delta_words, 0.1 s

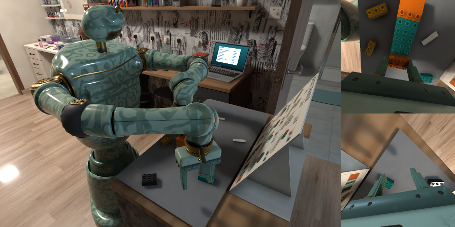R 53 471 407, -1 100 0, -96 -1 -29, 66. L 28 472 608, 0 100 0, 82 0 -58, 46. Base. Camera 544, -2 51 86, 100 5 0

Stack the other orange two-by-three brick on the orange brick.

R right 0 L down 1 away 1 open 14 B500500500
